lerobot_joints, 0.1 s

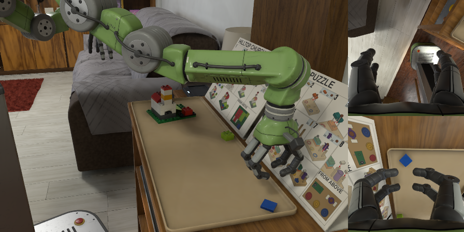R joints 55 38 10 45 142 115 -74, 399 -657 90, 0 1 -100, -94 33 0, 26, tips 19 -22 130, 18 21 130, -18 21 130, -18 -21 130. L joints 22 -35 78 73 66 -155 134, 393 319 190, 0 0 -100, 0 -100 0, 126, tips 18 74 147, 18 -74 147, -18 -74 147, -18 74 147. Torso joints 754. Base. Camera -147 -1058 523, 52 75 -41, 83 -56 0
{"right_j1.pos": 55.4, "right_j2.pos": 37.8, "right_j3.pos": 10.3, "right_j4.pos": 45.1, "right_j5.pos": 142.4, "right_j6.pos": 114.6, "right_j7.pos": -73.9, "right_grip.pos": 21, "right_thumb_x.pos": 18.7, "right_thumb_y.pos": -21.5, "right_thumb_z.pos": 130.3, "right_index_x.pos": 18.4, "right_index_y.pos": 20.8, "right_index_z.pos": 130.5, "right_middle_x.pos": -18.4, "right_middle_y.pos": 21.0, "right_middle_z.pos": 130.5, "right_ring_x.pos": -18.4, "right_ring_y.pos": -20.7, "right_ring_z.pos": 130.5, "left_j1.pos": 21.6, "left_j2.pos": -35.4, "left_j3.pos": 77.9, "left_j4.pos": 72.8, "left_j5.pos": 65.7, "left_j6.pos": -154.5, "left_j7.pos": 134.0, "left_grip.pos": 100, "left_thumb_x.pos": 18.4, "left_thumb_y.pos": 74.0, "left_thumb_z.pos": 146.6, "left_index_x.pos": 18.4, "left_index_y.pos": -74.1, "left_index_z.pos": 146.5, "left_middle_x.pos": -18.4, "left_middle_y.pos": -74.1, "left_middle_z.pos": 146.5, "left_ring_x.pos": -18.4, "left_ring_y.pos": 74.1, "left_ring_z.pos": 146.5, "t1.pos": 754.0, "forward.pos": 0.0, "left.pos": 0.0, "turn_left.pos": 0.0}

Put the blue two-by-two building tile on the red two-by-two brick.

{"right_j1.pos": 56.4, "right_j2.pos": 40.2, "right_j3.pos": 8.7, "right_j4.pos": 43.3, "right_j5.pos": 143.3, "right_j6.pos": 112.4, "right_j7.pos": -71.2, "right_grip.pos": 21, "right_thumb_x.pos": 18.7, "right_thumb_y.pos": -22.0, "right_thumb_z.pos": 130.1, "right_index_x.pos": 18.4, "right_index_y.pos": 21.1, "right_index_z.pos": 130.6, "right_middle_x.pos": -18.4, "right_middle_y.pos": 21.2, "right_middle_z.pos": 130.6, "right_ring_x.pos": -18.4, "right_ring_y.pos": -20.9, "right_ring_z.pos": 130.6, "left_j1.pos": 21.7, "left_j2.pos": -35.3, "left_j3.pos": 77.9, "left_j4.pos": 72.8, "left_j5.pos": 65.7, "left_j6.pos": -154.6, "left_j7.pos": 134.0, "left_grip.pos": 100, "left_thumb_x.pos": 18.4, "left_thumb_y.pos": 74.0, "left_thumb_z.pos": 146.6, "left_index_x.pos": 18.4, "left_index_y.pos": -74.1, "left_index_z.pos": 146.5, "left_middle_x.pos": -18.4, "left_middle_y.pos": -74.1, "left_middle_z.pos": 146.5, "left_ring_x.pos": -18.4, "left_ring_y.pos": 74.1, "left_ring_z.pos": 146.5, "t1.pos": 754.0, "forward.pos": -0.1, "left.pos": 0.0, "turn_left.pos": 0.0}
